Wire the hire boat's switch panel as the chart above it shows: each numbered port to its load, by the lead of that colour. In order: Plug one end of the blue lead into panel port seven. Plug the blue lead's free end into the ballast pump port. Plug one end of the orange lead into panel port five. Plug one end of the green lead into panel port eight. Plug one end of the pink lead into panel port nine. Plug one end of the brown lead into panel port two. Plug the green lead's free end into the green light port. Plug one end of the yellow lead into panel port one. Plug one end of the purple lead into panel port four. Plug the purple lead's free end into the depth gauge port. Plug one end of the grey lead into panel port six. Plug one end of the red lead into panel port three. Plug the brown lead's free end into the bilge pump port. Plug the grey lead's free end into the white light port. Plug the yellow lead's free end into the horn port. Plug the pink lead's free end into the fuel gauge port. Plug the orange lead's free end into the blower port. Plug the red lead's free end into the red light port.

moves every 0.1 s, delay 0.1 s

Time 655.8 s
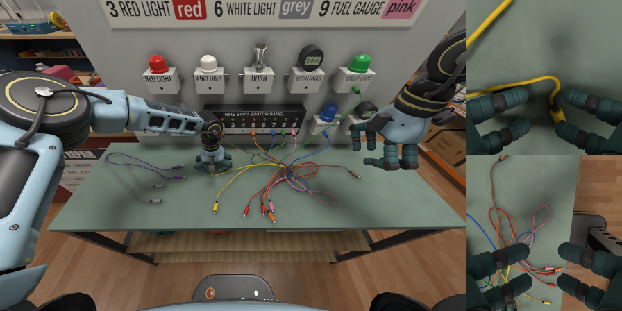C548 R580570314500600499505499400026t519479609i519521609m481521609r481480609e624539257 L482625346500600501400500492030t519524609i519478609m481478609r481520605e431533302 E500548

hold
Lr500510507
L498504499r500509507
L498505499r500509508
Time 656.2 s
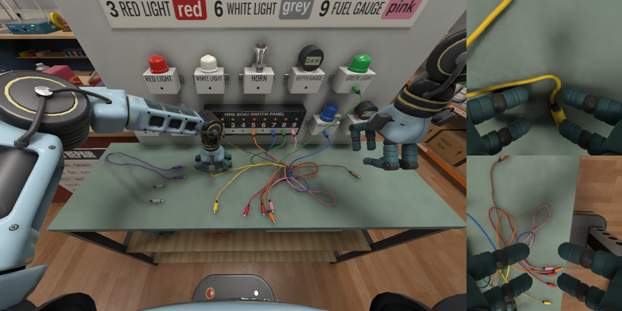C548 R580570314500600499505499400026t519479609i519521609m481521609r481480609e624538257 L482624346499600501400499492029t519523609i519478609m481478609r481523606e431533302 E500548

Lr500509508
Lr500509509
hold
Lr500508509
